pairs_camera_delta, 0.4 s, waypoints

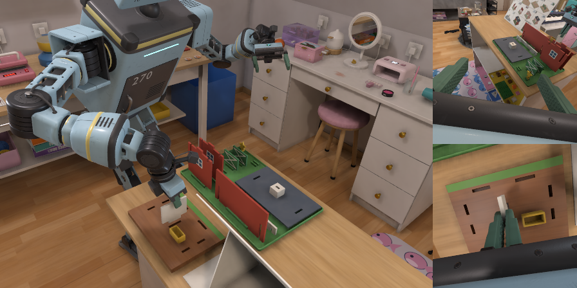R -112 160 972, 17 70 69, 60 48 -64, 5. L 218 -297 1366, 8 80 -59, -100 8 -3, 110. Base. Camera 1551, 4 -82 -57

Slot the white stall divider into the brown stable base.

R: position x=+0 y=+6 z=+3 rotation rx=-0.3 ry=+0.2 rz=-0.5 grip=-4 | L: position x=+0 y=+0 z=+0 | base forward=+0 left=+0 turn_left=+0.0
